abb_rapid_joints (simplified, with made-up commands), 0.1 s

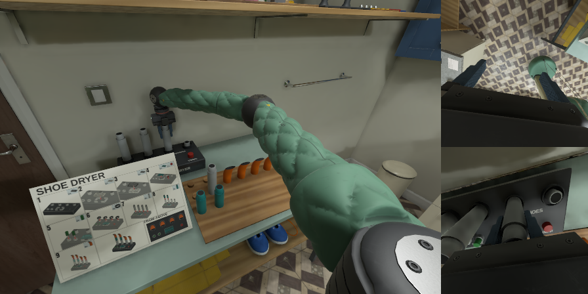R joints 88 33 -93 59 -89 86 -145, 1015 -327 169, -1 0 -100, -16 -99 0, 40. L joints 20 116 -7 103 117 -97 8, 527 693 539, 0 0 -100, 0 -100 0, 110. Torso joints 685. Base. Head -35 33. Camera 134 -48 665, 68 -49 -54, -58 -81 1
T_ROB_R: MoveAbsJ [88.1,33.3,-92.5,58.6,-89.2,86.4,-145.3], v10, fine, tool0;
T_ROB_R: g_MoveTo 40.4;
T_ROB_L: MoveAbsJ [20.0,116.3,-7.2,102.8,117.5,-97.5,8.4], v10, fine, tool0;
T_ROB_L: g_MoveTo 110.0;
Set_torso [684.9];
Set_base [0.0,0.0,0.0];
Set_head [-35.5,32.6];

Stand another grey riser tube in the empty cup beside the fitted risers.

T_ROB_R: MoveAbsJ [88.0,33.2,-92.6,58.4,-89.3,86.2,-145.4], v20, fine, tool0;
T_ROB_R: g_MoveTo 53.4;
T_ROB_L: MoveAbsJ [19.9,116.3,-7.2,102.8,117.5,-97.5,8.4], v10, fine, tool0;
Set_head [-35.4,32.6];
